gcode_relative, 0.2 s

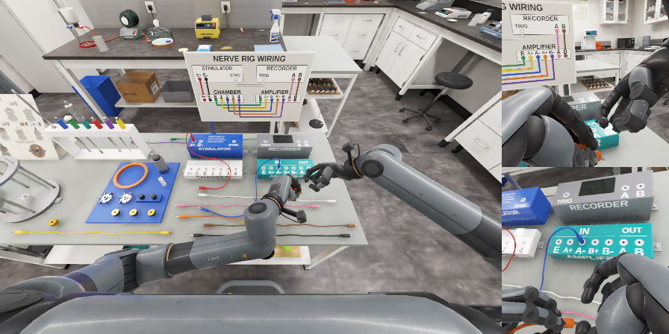R 441 -196 155, -38 70 -60, 84 -1 -54, 10, tips 18 28 108, 26 64 109, 6 44 74, -13 41 66. L 422 -154 153, 23 -63 -75, -96 -2 -28, 0, tips 16 -38 123, 24 -51 124, 6 -57 125, -14 -43 56. Base. Head 0 52. Camera 126 -1 662, 62 0 -79, 0 -100 0

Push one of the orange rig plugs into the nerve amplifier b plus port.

T1 G91 G1 X0.6 Y-0.7 Z1.1 A0.0 B0.0 C0.0 S8.7
T1 M100 (thumb) 0.1 -0.6 -0.9
